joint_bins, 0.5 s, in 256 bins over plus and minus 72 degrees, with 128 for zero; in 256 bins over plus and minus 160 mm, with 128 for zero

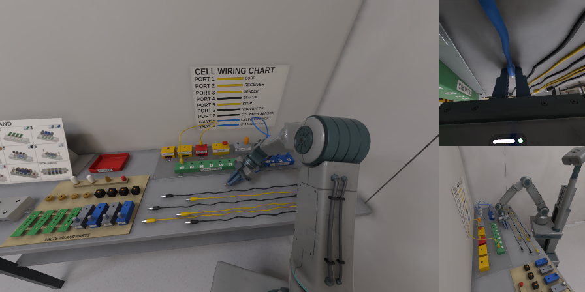R joints -5 31 10 106 38 65 47, 460 232 16, -37 56 -74, -83 -55 0, 11. Torso joints 374. Base. Head 14 37. Camera 8 172 579, 77 20 -61, 25 -97 0

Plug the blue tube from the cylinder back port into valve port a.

128 119 127 126 121 132 127 1 128 128 128 128 128 128
